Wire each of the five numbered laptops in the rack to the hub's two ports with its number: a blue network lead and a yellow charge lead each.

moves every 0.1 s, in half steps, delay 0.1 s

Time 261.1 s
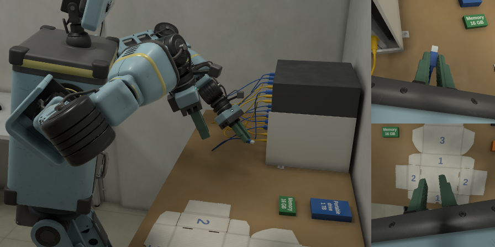C523 R509607484540592501504499400022e451576418 L551659598560570462448498414013e475585673

L508388524500476500500
L508392528502476500500e474440504
L511396535502476500500e472440502
L516406551500478502500
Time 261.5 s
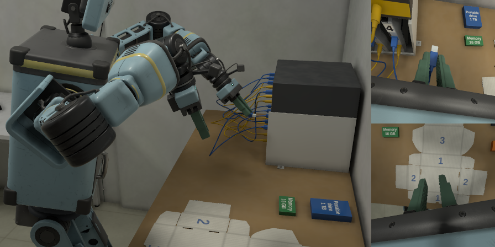C523 R509607484540592501504499400022e451576418 L553633605566571475466499406013e469572675

L525428570500484502500
L532456588500490502500
L539478599
L541496593e481514521
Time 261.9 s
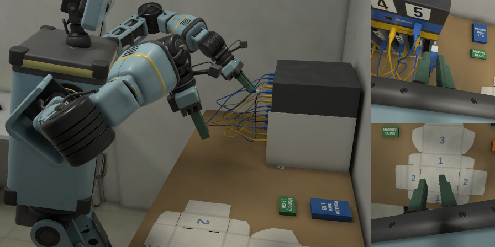C523 R509607484540592501504499400022e451575418 L558623620567572481474498403013e462571679

L538512580
L534524554
L530540528e516534501
L521538509e518534499
